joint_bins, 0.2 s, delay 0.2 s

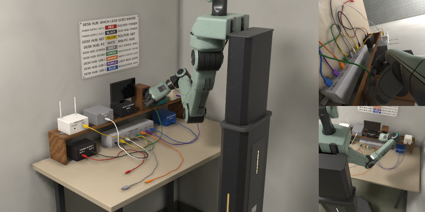R joints 47 30 85 58 -103 -121, 621 -293 958, 66 -4 -75, 14 99 7, 0, tips 24 45 128, 27 68 130, 8 54 76, -14 52 67. Torso joints 645. Base. Camera -858 1599 1760, 57 -76 -32, -80 -60 0

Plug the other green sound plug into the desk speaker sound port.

128 128 128 128 128 128 0 128 129 127 128 127 127 128 128 128 128 128 128 128 128 128 128
